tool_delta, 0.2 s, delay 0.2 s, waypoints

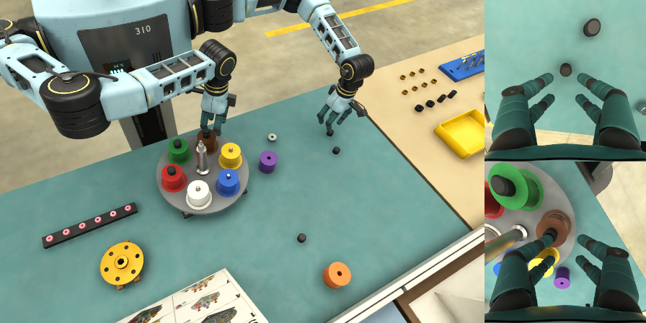R -34 650 535, -3 100 -4, 23 4 97, 34, tips 18 -25 131, 19 25 131, -19 25 131, -19 -25 131. L 352 730 636, 0 100 0, -81 0 -59, 34, tips 19 25 131, 19 -25 131, -19 -25 131, -19 25 131. Base. Camera 783, 6 84 53, 100 -7 0

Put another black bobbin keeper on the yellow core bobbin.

R501500484499500500499t500500501i500500500m500500500r500500500 L499501532500499500497t500497500i500503500m500503500r500497500 B500499500
